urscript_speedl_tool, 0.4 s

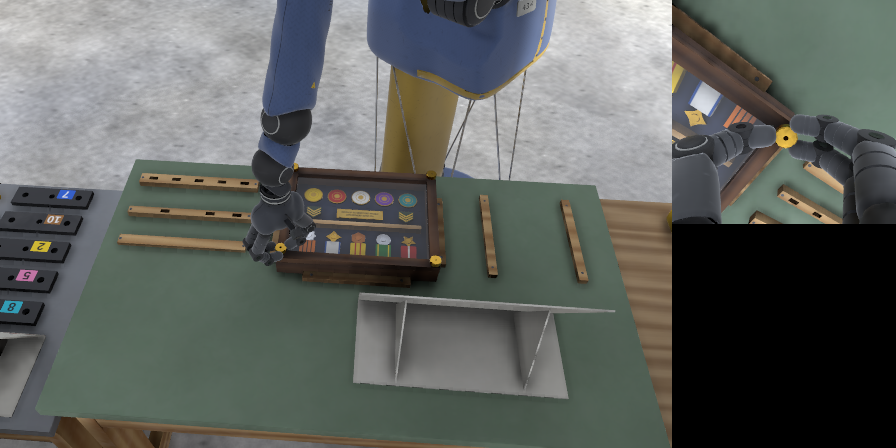R -108 1024 754, 0 100 1, -87 0 -50, 13, tips 0 -19 158, 15 15 159, -15 16 159. Base. Camera 1094, 1 78 63, 100 -1 0

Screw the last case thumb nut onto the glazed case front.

speedl(in_tool([0.001, 0.000, 0.014, 0.00, 0.00, 0.40]), a=5)
rq_move(255)
set_thumb([0.000, 0.000, 0.000])
set_index([0.000, 0.000, 0.000])
set_middle([0.000, 0.000, 0.000])
set_base([0.000, 0.000, 0.000])
